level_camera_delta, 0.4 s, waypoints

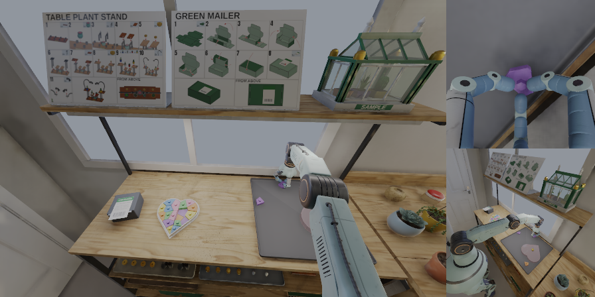R 365 693 612, 0 100 0, 3 0 100, 19, tips 0 -18 133, 16 9 133, -15 9 133. Base. Camera 722, 0 58 81, 100 0 0

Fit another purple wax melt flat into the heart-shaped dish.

R500512500500500500489t500505500i496498500m504497500 B500500500
